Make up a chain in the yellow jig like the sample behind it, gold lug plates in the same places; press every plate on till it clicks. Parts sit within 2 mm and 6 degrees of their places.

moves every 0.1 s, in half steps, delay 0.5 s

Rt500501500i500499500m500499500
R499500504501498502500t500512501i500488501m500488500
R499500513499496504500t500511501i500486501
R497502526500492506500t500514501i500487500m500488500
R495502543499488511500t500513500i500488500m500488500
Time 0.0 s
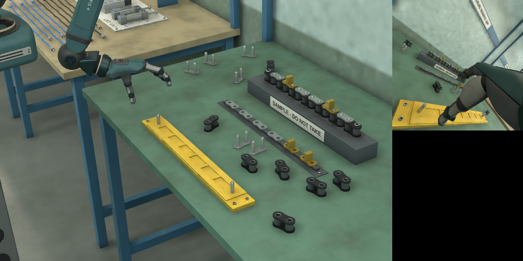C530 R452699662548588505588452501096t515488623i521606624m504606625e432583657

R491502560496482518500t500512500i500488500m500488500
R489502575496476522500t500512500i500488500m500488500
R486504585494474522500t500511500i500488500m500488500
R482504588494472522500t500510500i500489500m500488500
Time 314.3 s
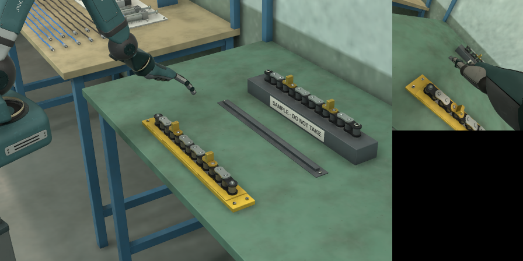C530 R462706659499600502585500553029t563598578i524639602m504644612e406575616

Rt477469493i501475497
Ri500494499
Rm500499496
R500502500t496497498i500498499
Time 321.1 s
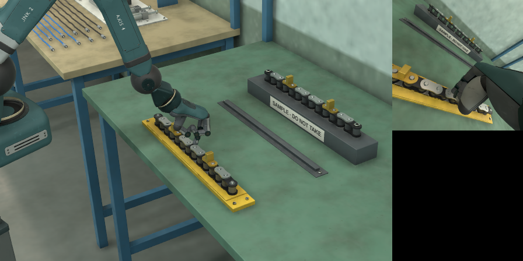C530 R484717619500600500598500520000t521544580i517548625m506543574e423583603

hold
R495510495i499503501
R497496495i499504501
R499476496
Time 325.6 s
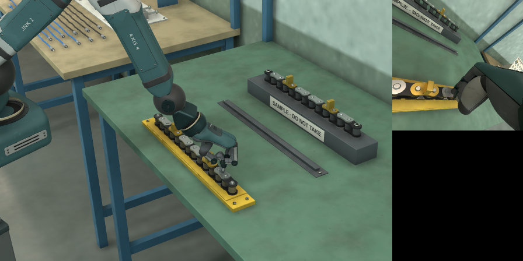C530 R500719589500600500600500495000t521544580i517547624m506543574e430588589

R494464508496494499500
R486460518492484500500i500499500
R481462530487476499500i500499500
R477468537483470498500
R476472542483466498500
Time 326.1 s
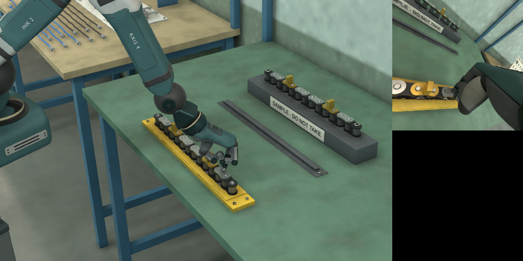C530 R500718589500600500600500495000t521544580i517548624m506543574e429587589

R474474542482466496500
R472474543482466496500
R472474543482466495500
R473474545482466495500
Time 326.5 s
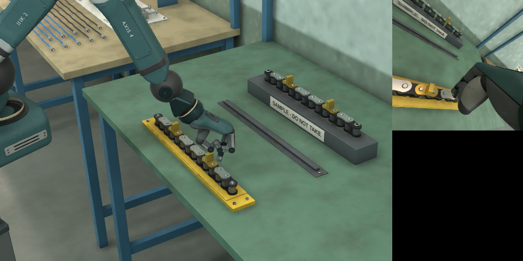C530 R497710593501600493600499508000t521544580i517547624m506543574e422581592

R473474545483466492500
R470474543483468492500
R473476538486472493500
R478480533490476492500
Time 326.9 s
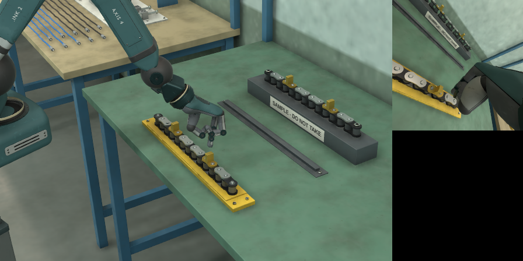C530 R492705601507598481594500533000t521544580i517547624m506543574e415577595

R486486525492484494500
R490492517495490497500
hold
hold
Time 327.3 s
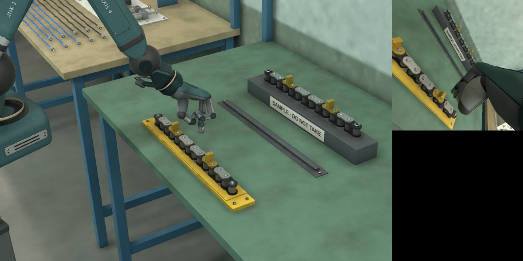C530 R487699609518594472584500554000t521544580i517547624m506543574e408573598

R500500500500500500500
hold
hold
Rt500500502i499504501
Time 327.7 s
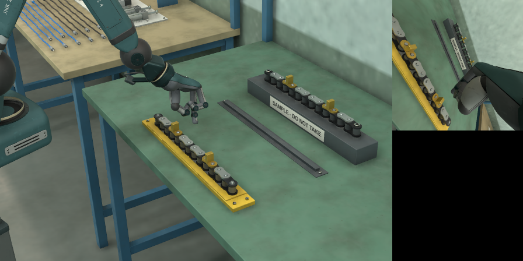C530 R484696613525592470578500563000t521544580i517547624m506543574e405571599

Rt499498517i498518504m500501511
Rt497482538i498536505m499510532
Rt495454540i503550500m498538546
Rt496450525i502540497m498559537
Rt498462506i502525495m499552517
Rt499482498i503513496m500526502
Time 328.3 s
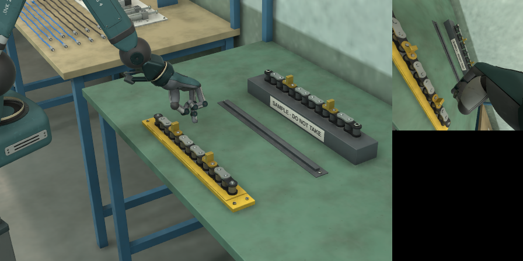C530 R484696613525592470577500563000t521544585i517551625m506543577e405571599

Rm500510499
hold
Rt500498500
hold
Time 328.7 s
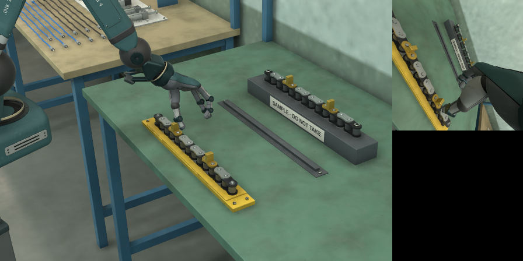C530 R484696613525592470577500563088t516495625i518599626m504596626e405571599

hold
hold
hold
hold
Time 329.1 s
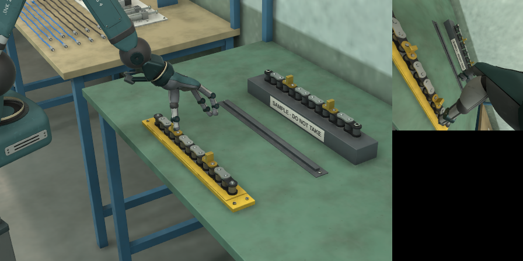C530 R484696613525592470577500563096t515488623i521601626m504606625e405571599

hold
hold
hold
hold
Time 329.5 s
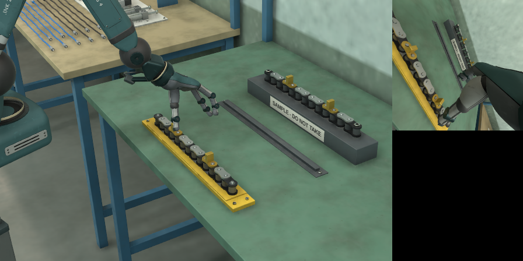C530 R484696613525592470577500563096t515487623i521602626m504606625e405571599

hold
hold
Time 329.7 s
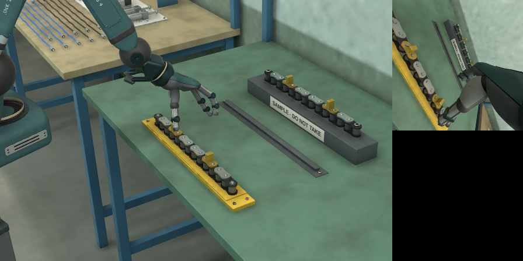C530 R484696613525592470577500563096t515487623i521602626m504606625e405571599

hold
hold
hold
hold
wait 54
done
